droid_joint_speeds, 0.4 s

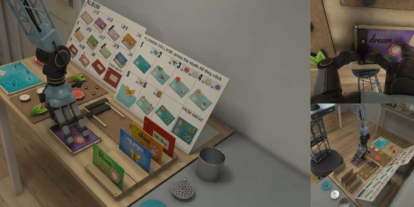R joints -11 63 -7 98 7 22 100, 709 44 840, -2 -7 -100, -15 -99 7, 14, tips 0 -21 158, 30 111 167, 0 17 160, -30 115 165. Torso joints 701. Base. Camera 110 -757 1666, 67 45 -59, 61 -79 10

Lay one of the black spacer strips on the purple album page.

[0.00, 0.00, 0.00, 0.00, 0.00, 0.00, 0.00, 0.89, 0.000, -0.006, 0.001, 0.000, 0.000, 0.000, 0.000, 0.007, 0.005, 0.000, -0.003, 0.004, 0.000, 0.000, 0.000, 0.000]
